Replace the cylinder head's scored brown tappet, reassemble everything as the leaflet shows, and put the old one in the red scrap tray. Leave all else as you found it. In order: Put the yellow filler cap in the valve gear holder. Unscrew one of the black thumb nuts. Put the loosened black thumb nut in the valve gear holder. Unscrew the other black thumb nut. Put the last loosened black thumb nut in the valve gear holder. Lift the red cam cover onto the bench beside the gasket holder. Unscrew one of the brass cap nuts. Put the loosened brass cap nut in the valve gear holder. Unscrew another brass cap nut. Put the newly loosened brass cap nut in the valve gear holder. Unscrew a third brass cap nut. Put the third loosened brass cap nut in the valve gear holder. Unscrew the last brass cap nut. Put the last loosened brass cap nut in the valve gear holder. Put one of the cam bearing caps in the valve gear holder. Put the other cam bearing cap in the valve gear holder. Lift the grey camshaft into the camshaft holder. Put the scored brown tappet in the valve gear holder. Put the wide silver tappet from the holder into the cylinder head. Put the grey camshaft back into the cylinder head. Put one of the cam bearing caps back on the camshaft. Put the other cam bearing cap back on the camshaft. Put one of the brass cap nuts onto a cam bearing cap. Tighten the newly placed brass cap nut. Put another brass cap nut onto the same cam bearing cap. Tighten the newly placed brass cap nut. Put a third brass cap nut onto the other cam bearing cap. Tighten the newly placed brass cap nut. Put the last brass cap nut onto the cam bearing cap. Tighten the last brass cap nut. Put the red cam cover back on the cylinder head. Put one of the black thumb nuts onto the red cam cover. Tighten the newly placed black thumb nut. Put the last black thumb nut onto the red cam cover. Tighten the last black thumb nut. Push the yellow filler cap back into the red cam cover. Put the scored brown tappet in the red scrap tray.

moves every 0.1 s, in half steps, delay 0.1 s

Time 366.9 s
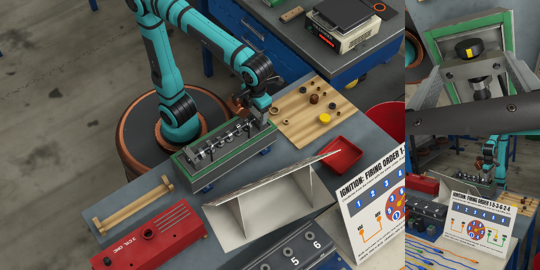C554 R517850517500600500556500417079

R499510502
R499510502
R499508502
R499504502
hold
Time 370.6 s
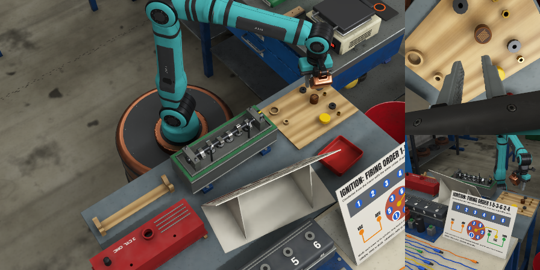C554 R574857555500600499599500515025

R561562540502456498500
R547560531501456498500
R534556524500458500500
R517546515500466500500
R508534507501476498500
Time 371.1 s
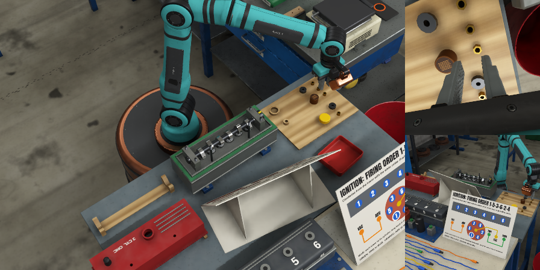C554 R588872564499600499586501551025

R501518503501488498500
hold
hold
R497498500
hold
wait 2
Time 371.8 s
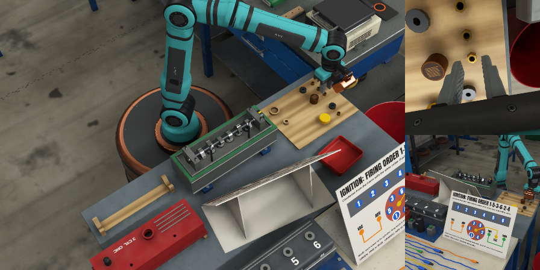C554 R589876564500600500582500557025

hold
R497496498
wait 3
R497508500
R497518500
R497530500
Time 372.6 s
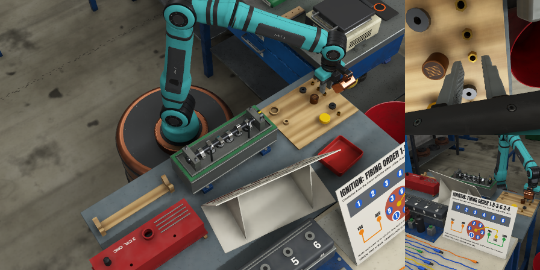C554 R589877564500600500582500557025

R497530500
R497524500
R497512500
R497504500
hold
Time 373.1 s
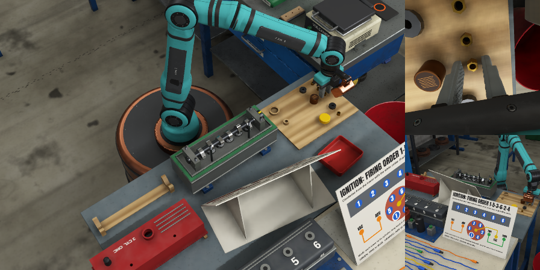C554 R589883564500600500582500557025

R497498500500500500475
hold
hold
hold
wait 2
R497488500500494500500
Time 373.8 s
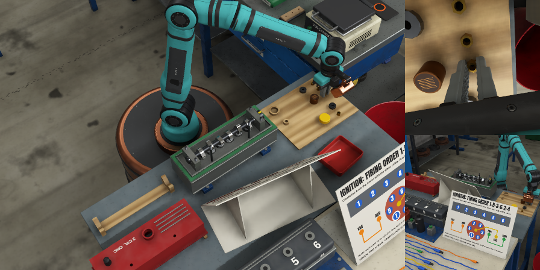C554 R589883564500600500582500557012

R497476500500488500500
R494462498500476500500
R488454496500466500500
R482450490500460500500
R475450488500458500500
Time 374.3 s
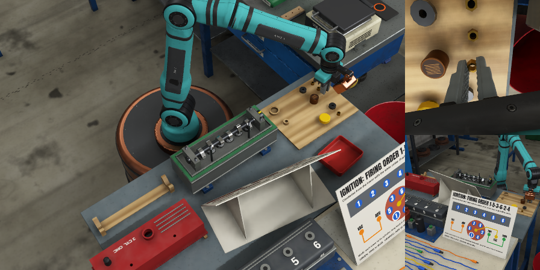C554 R588877564499600500571500570012

R469448485500456500500
R462448482500456500500
R456448477500456500500
R452448475500458500500
R448450473500456500500
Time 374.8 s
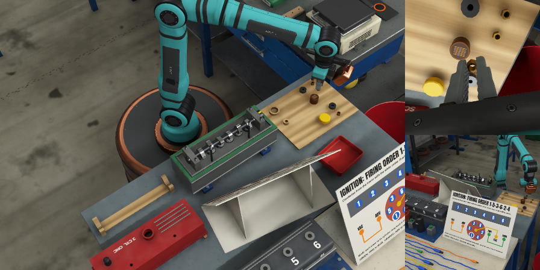C554 R580865560500600500543500590012

R443450470500456500500
R438450469500456500500
R437452468500458500500
R434452467500458500500
R433454465500456500500
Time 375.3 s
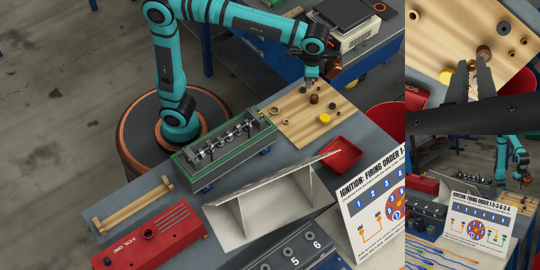C554 R568855553500600500510500599012

R429456463500456500500
R428458464500456500500
R427460462498456502500
R427460463498456502500
R427464461500456502500
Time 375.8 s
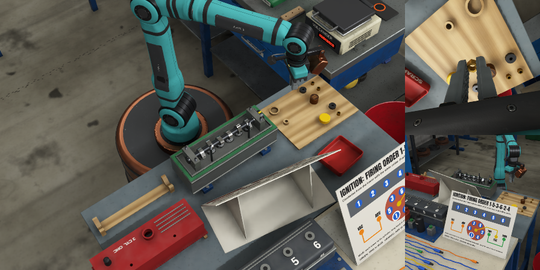C554 R550845543500600500472500596012

R427466464500458500500
R431470463500458500500
R431472464500456500500
R433476464499456502500
R435478468499456502500
